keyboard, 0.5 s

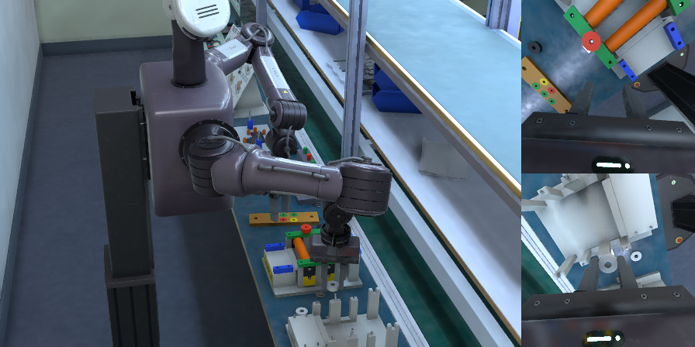R 168 1100 1482, 0 100 0, -100 0 9, 27. L 51 1089 1784, 0 100 0, -55 0 -84, 45. Base. Camera 1238, 0 48 88, 100 0 0

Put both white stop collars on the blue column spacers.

R> a4 r8 s80 e20 x27 L> d23 f8 s115 e17
